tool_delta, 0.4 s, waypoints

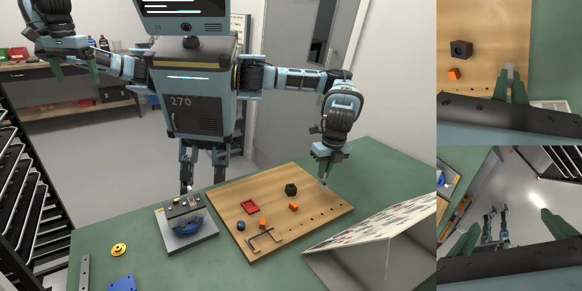R -428 193 693, 0 100 0, -98 0 19, 110. L 363 502 618, 1 100 0, 98 -1 18, 9. Base. Camera 603, 0 53 85, 100 0 0

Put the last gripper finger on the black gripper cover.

R500500500 L488417469501500557491
